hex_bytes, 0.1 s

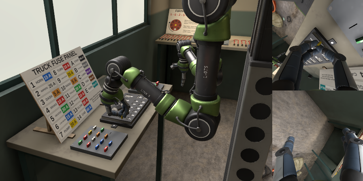R 281 570 1520, -12 78 61, -31 -61 73, 126, tips 0 -75 146, 12 74 147, -12 74 147. L -63 506 885, 29 89 35, -89 38 -25, 0, tips 0 5 143, 12 -7 146, -12 0 143. Base. Camera 572, 0 41 91, 100 0 0

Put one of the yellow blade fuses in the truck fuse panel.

8008008008008008000008008008008008008008008008007E77E38477FB80B7FEFFF800800800800800800800800800800800800
